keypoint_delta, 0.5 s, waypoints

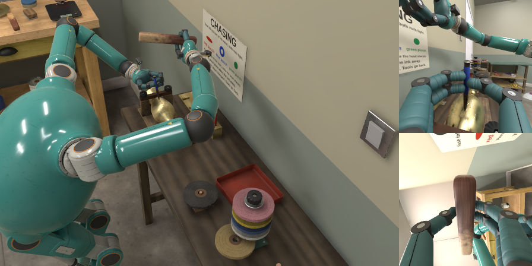R -65 747 1434, -31 6 95, -9 99 -9, 26, tips 0 -22 145, 12 21 146, -12 21 146. L -161 915 1384, 61 -18 -77, -78 5 -63, 1, tips 0 11 129, 12 -8 131, -12 -8 130. Base. Camera 1092, 1 64 76, 100 -1 0

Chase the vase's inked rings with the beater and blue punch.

R520488471523503503519473508t500529486i500473488m500476491 L521464495503509501496509495t500484490i500514490m500517487 B500500500
